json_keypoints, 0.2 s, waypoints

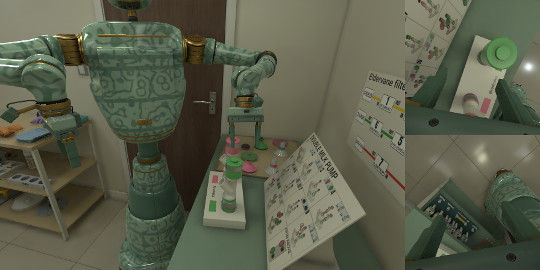R 421 -198 1091, 1 1 -100, -87 -50 -1, 80. L 422 316 1063, 32 -7 -95, -27 -96 -2, 70. Base. Camera 976 12 1366, -88 25 -40, 27 96 0
{"right": {"points": [419.6, -199.1, 1211.0, 463.9, -172.9, 1091.6, 377.3, -223.0, 1090.4]}, "left": {"points": [383.9, 325.1, 1176.3, 409.7, 273.1, 1062.0, 433.8, 359.6, 1063.4]}, "base": [0.0, 0.0, 0.000]}

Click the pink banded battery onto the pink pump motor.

{"right": {"points": [419.3, -199.4, 1211.2, 463.7, -172.6, 1092.0, 377.0, -222.5, 1090.5]}, "left": {"points": [315.7, 393.3, 1137.9, 366.5, 371.4, 1022.4, 325.7, 451.4, 1024.2]}, "base": [0.2, -0.1, -0.001]}
